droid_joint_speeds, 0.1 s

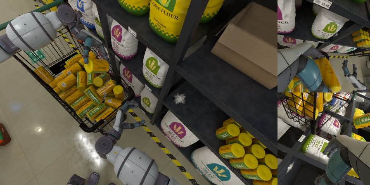R joints 57 41 -91 123 -38 -88 13, 588 -121 902, 73 -65 -22, 66 75 -1, 81, tips 22 7 153, 30 109 155, 6 108 154. L joints 81 46 -62 78 111 -84 35, 706 186 1060, -70 -55 -46, -69 34 64, 114, tips 21 10 152, 29 -127 155, 5 -121 155. Torso joints 527. Base. Camera 348 -226 1675, 42 19 -89, 44 -90 2

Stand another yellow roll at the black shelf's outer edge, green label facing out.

[0.13, -0.48, -0.11, -0.08, -0.08, -0.13, -0.45, 0.32, 0.000, 0.000, 0.000, 0.000, 0.000, 0.000, 0.000, 0.000, 0.000, -0.01, -0.09, 0.03, -0.06, 0.08, 0.00, 0.02, 0.17, 0.000, 0.000, 0.000, 0.000, 0.000, 0.000, 0.000, 0.000, 0.000, 0.003, 0.000, 0.000, 0.00]
